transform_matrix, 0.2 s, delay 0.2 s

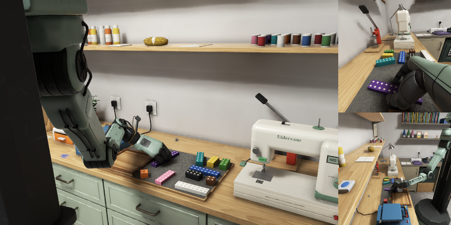R 745 9 39, 57 -26 -78, -39 -92 2, 21, tips 19 28 149, 20 85 150, 8 52 89, -13 48 79. Base. Camera -400 -419 632, 90 31 -29, 31 -95 -4
matrix: 0.721 -0.389 0.574 0.745 -0.289 -0.921 -0.262 0.009 0.630 0.023 -0.776 0.039; gripper: 0.021; thumb: 0.019 0.028 0.149; index: 0.020 0.085 0.150; middle: 0.008 0.052 0.089; ring: -0.013 0.048 0.079
base: 0.000 0.000 0.000

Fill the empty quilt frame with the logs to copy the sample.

matrix: 0.723 -0.381 0.576 0.746 -0.288 -0.924 -0.250 0.008 0.628 0.015 -0.778 0.034; gripper: 0.013; thumb: 0.019 0.032 0.149; index: 0.021 0.080 0.150; middle: 0.008 0.052 0.090; ring: -0.014 0.048 0.080
